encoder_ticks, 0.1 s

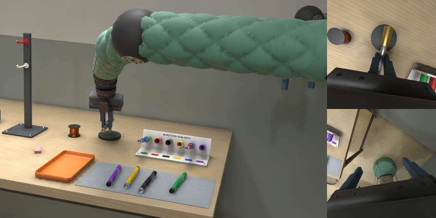R joints 86 39 -80 120 -89 98 -99, 637 -70 272, 0 0 -100, 0 -100 0, 110. L joints 91 41 -114 61 107 -56 -19, 1017 435 63, 20 -14 -97, -57 -82 0, 13. Torso joints 693. Camera -299 962 509, 84 -48 -26, -48 -88 7
3030,2491,1134,3419,1033,3161,925,110,3085,2514,754,2739,3270,1409,1829,13,693

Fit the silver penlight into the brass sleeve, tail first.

3030,2492,1134,3418,1033,3161,924,110,3085,2513,753,2739,3267,1412,1830,28,693
